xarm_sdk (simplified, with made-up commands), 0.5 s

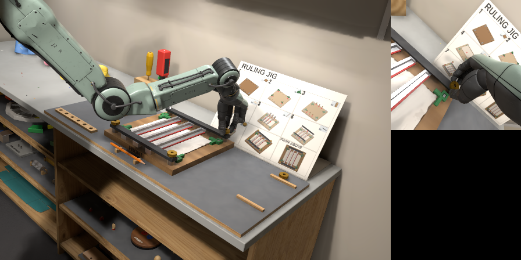R 717 -253 840, -2 0 -100, 99 15 -2, 22, tips 19 37 148, 31 77 150, 8 78 149, -13 49 77. Base. Camera -349 -937 1406, 72 55 -42, 64 -76 12
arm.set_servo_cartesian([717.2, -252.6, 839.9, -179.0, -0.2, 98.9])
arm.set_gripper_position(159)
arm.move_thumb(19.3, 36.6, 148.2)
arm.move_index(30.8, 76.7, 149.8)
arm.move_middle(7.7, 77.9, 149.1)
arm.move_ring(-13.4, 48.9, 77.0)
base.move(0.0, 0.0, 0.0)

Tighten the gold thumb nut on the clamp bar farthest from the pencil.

arm.set_servo_cartesian([717.6, -252.0, 840.5, -179.0, 0.2, 59.7])
arm.set_gripper_position(49)
arm.move_thumb(21.1, 47.4, 145.2)
arm.move_index(29.7, 69.8, 147.9)
arm.move_middle(7.7, 73.0, 147.2)
arm.move_ring(-13.4, 49.4, 72.0)
base.move(0.2, 0.0, 0.0)
